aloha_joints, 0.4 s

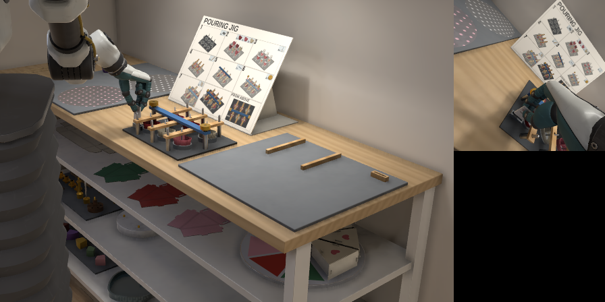R joints 43 -1 37 -39 -63 64, 625 -319 872, -5 -9 -99, 60 -80 4, 0, tips 16 40 124, 23 55 125, 7 52 126, -10 43 56, -22 42 51. Torso joints 438. Base. Camera -1117 -306 1447, 91 -14 -38, -15 -99 1
[0.754, -0.009, 0.643, -0.680, -1.106, 1.122, 0.00, 0.016, 0.040, 0.124, 0.023, 0.055, 0.125, 0.007, 0.052, 0.126, -0.010, 0.043, 0.056, -0.022, 0.042, 0.051, 0.438, 0.000, 0.000, 0.000]

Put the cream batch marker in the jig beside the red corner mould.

[0.760, -0.010, 0.623, -0.688, -1.100, 1.128, 0.00, 0.016, 0.054, 0.118, 0.022, 0.048, 0.123, 0.005, 0.044, 0.121, -0.010, 0.043, 0.056, -0.022, 0.042, 0.051, 0.438, 0.000, 0.000, 0.000]
